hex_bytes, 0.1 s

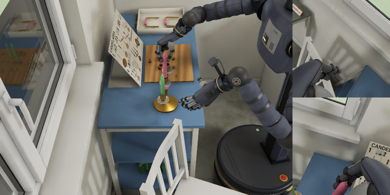R 28 1016 1242, -7 94 -32, -97 0 23, 11, tips 15 33 124, 24 58 126, 6 60 125, -10 43 56, -22 42 51. L 122 938 942, -39 55 74, 64 -42 65, 96, tips 15 12 123, 21 -106 124, 4 -106 125, -13 -107 122, -28 -104 102. Base. Camera 1332, -4 72 70, 100 6 0

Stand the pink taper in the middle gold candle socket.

7FA801815800800800FFF800800800800800800800800800800800800800800800800800800800800800000800800800800800800800800800800800800800800800800800800
